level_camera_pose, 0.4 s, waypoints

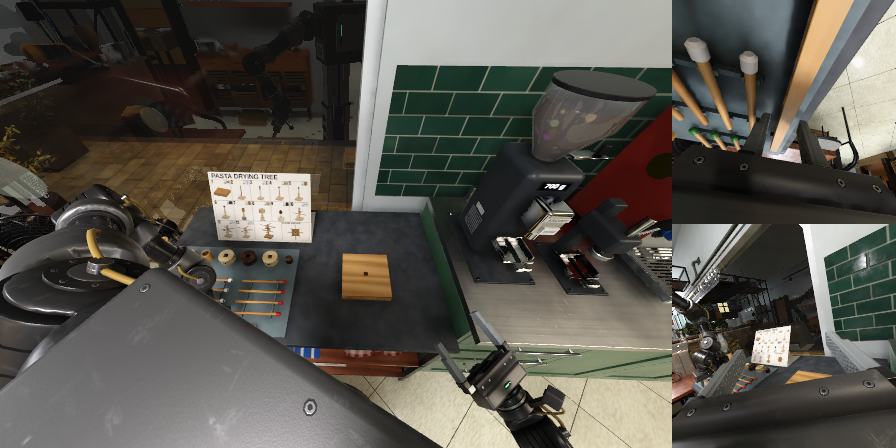R 267 517 145, -52 -24 82, 85 0 53, 110. L -478 771 243, -50 86 2, -4 0 -100, 38. Base. Camera 1609, 0 75 66, 100 0 0
R567629286448476582585500553110 L381693311450586502496500400038 B500500500

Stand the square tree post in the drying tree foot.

L381695311450587502496500400003
